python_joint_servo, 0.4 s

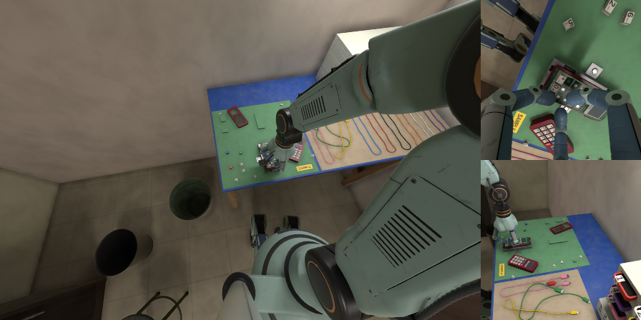R joints -15 9 134 -6 27 6, 299 88 36, 0 0 -100, 97 24 0, 18, tips 0 -17 133, 15 8 133, -15 8 133. Torso joints 217. Base. Camera 35 213 619, 41 2 -91, 5 -100 0
arm.servo_j([-0.266, 0.164, 2.345, -0.099, 0.468, 0.112])
arm.gripper.move(0.018)
arm.move_thumb(0.000, -0.017, 0.133)
arm.move_index(0.015, 0.008, 0.133)
arm.move_middle(-0.015, 0.008, 0.133)
torso.move(0.217)
base.move(0.000, 0.000, 0.000)

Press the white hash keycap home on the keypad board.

arm.servo_j([-0.263, 0.201, 2.345, -0.104, 0.431, 0.117])
arm.move_middle(-0.014, 0.008, 0.133)
